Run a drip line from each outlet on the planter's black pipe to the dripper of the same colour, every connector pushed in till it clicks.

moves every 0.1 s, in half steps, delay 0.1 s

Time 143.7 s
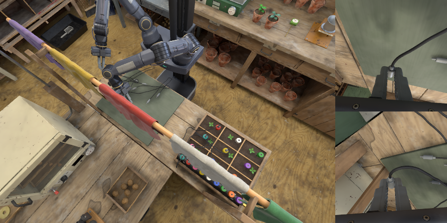C567 R373705415476575438574555538011e399627521 L425722357528584453560523577011e479655398

R495464504521440558500 L543436502505460575500
R493468505521440558500 L540440501506456572500
R493468505521438560500 L542442500508450571500
R493470505523438558500 L540444501510450571500
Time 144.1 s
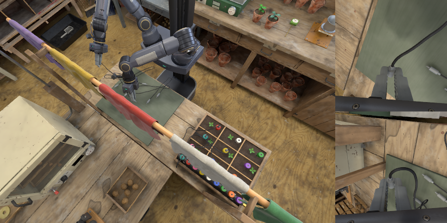C567 R371698416472573437522568570011e401627524 L434708357493591459516541590011e509638399

R493470505523438558500 L542444498510450571500
R496472506523438558500 L544440497513448572500
R496472506521440558500 L545436497512448570500
R493470505520442557500e499504515 L547430496511450568500
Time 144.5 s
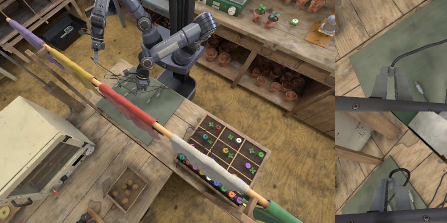C567 R370692417470571437463552576011e403626527 L442696356462583458463528589011e532629410

R493468505517442555500e498506518 L551426495507458561500
R493466505517444553500 L550426493503466550500
R493462505514452550500 L538444495498478530500
R491460505512462545500 L523466498497490516500
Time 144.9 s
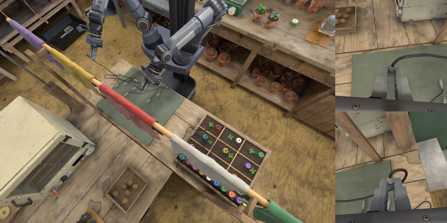C567 R368684417469567433417516554011e404627531 L453680355445565447432501573011e545622432

R493466505507476532500 L511486500
R495476504502488516500 L504496501
R499486503500496506500
hold
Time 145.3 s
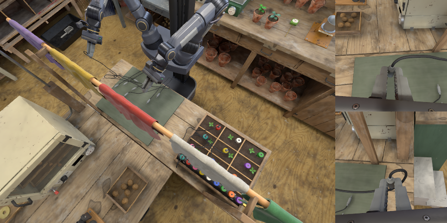C567 R367679418467564431410501544011e406626533 L454679354444563447431500572011e546622434

L501498502500498500500
hold
L503500501500500500500
R501498504501500502500 L503500501
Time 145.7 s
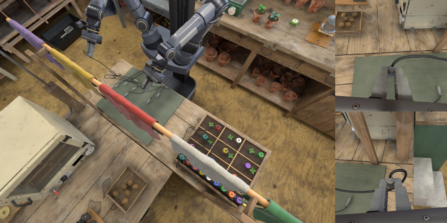C567 R367679418467564431410501544011e406626533 L454679354444563446430500572011e546622434

hold
hold
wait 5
B500502500
B500506500
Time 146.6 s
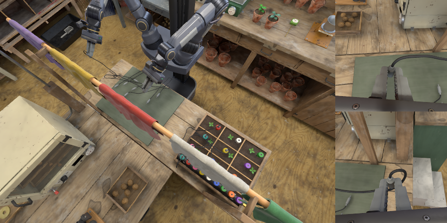C567 R367679418466564431410500544011e407626532 L454679354444563446431500572011e546622434

L503498501 B500513500
R503498501 B500521500
B500529500
B500536501
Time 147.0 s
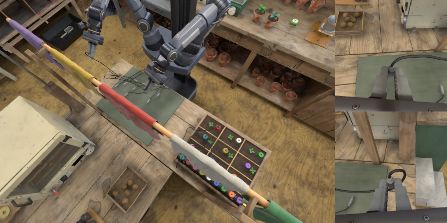C567 R370679415466564431410500544011e411626530 L458679352444563446431500572011e550622431

B500542501
B500548501
B501553500
B501557501
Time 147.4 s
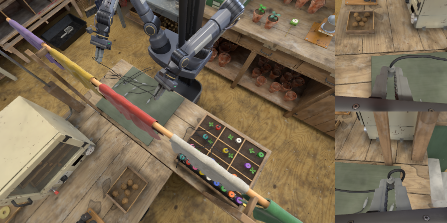C567 R387679403466564431410500544011e429626516 L475679340444563446431500572011e568622418

B500563501
B500566501
B500571501
B501573501
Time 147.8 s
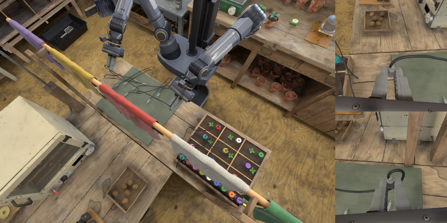C567 R409679387466564431410500544011e451626499 L496679324444563446430500572011e591622402

B500574501
B500574501
B500575501
B501573501
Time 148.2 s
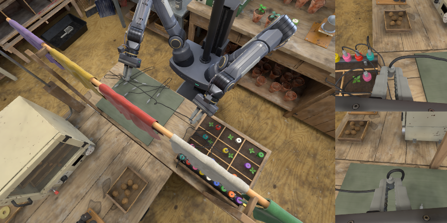C567 R431679371467564431410500544011e471626485 L519679307445563446430500572011e610622388

B501573501
B500571501
B500568501
B500565501
